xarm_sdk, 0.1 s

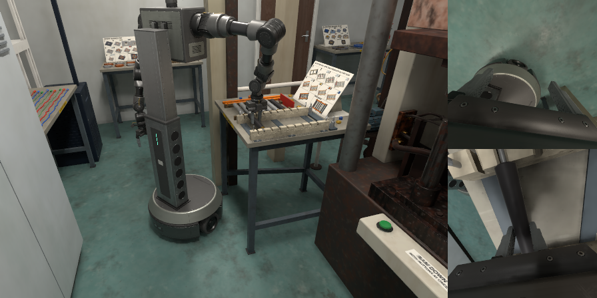R 138 -523 917, 0 0 -100, 82 -57 -1, 29. L -20 385 562, 0 0 -100, 98 17 0, 110. Base. Camera -1109 -1338 1549, 67 57 -48, 64 -77 -2
right.set_servo_cartesian([137.7, -523.3, 916.5, -179.7, -0.1, 55.0])
right.set_gripper_position(226)
left.set_servo_cartesian([-19.7, 384.6, 561.9, -179.8, 0.1, 100.1])
left.set_gripper_position(850)
base.move(0.0, 0.0, 0.0)

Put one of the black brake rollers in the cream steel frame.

right.set_servo_cartesian([137.5, -522.7, 909.4, -179.7, -0.1, 55.0])
right.set_gripper_position(342)
left.set_servo_cartesian([-19.8, 384.9, 561.6, -179.8, 0.2, 100.1])
base.move(0.2, 0.0, 0.0)
